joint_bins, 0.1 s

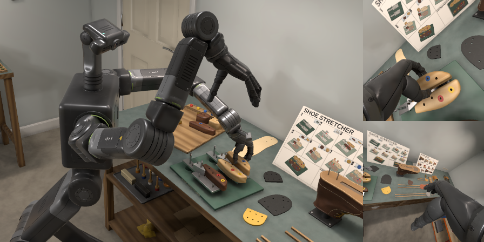R joints 128 48 -64 83 -94 115 -147, 423 -307 578, 0 0 -100, 100 0 0, 96, tips 15 -12 123, 21 106 124, 4 106 125, -13 107 122, -28 104 102. L joints 92 21 -105 79 62 -76 95, 587 118 97, -11 -6 -99, -86 -50 12, 39, tips 15 -20 124, 24 -74 125, 7 -74 125, -10 -42 56, -22 -42 51. Torso joints 304. Base. Camera 212 -1266 1022, 7 88 -47, 100 -5 6

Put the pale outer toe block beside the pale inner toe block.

128 128 128 128 128 128 128 255 128 128 128 128 128 128 128 128 128 128 128 128 128 128 128 127 128 128 128 127 128 128 66 128 128 128 128 128 128 128 128 128 128 128 128 128 128 128 128 128 128 128
